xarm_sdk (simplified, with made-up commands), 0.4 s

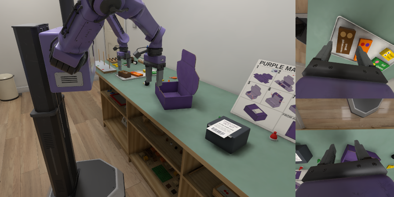R 409 -156 982, 0 0 -100, -50 86 0, 60. L 316 485 880, 0 0 -100, 83 56 0, 75. Base. Camera 225 -967 1274, 17 89 -42, 98 -18 1
right.set_servo_cartesian([409.4, -156.1, 981.7, -179.9, 0.0, -149.7])
right.set_gripper_position(540)
left.set_servo_cartesian([315.7, 485.4, 880.3, 179.9, 0.1, 124.3])
left.set_gripper_position(675)
base.move(0.0, 0.0, 0.0)

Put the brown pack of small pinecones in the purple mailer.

right.set_servo_cartesian([410.2, -155.8, 981.5, -179.9, 0.0, -149.7])
left.set_servo_cartesian([315.8, 485.5, 834.9, 179.9, 0.0, 123.8])
